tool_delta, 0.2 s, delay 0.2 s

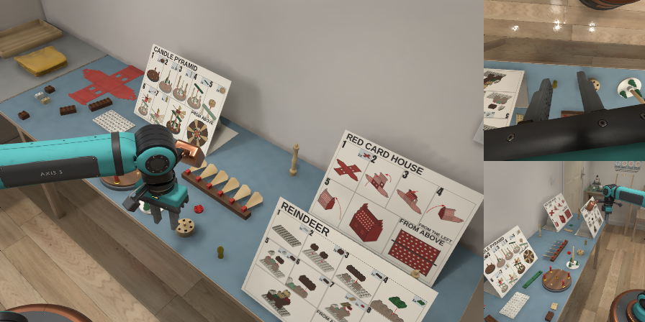R -169 799 651, 0 100 -1, -91 0 41, 36. Base. Camera 1081, 1 68 74, 100 -1 0

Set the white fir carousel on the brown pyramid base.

R398599528499499500500 B500500500
